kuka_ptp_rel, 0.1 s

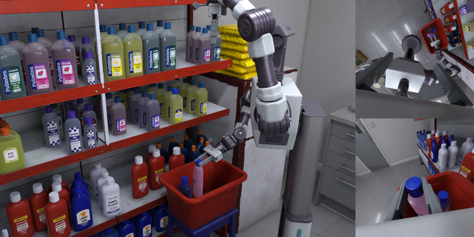R joints 8 66 -80 109 35 8 41, 383 -218 982, 73 61 -31, 64 -76 0, 32. L joints 168 3 -126 63 28 115 -101, 310 -9 1690, 0 0 -100, 0 -100 0, 104. Torso joints 928. Camera 255 1395 1915, 13 -92 -38, -99 -14 0

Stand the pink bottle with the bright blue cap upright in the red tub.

R: PTP_REL {A1 -0.51, A2 -2.90, A3 -0.66, A4 -5.60, A5 1.23, A6 2.67, A7 1.08}
R: GRIP(0.0)
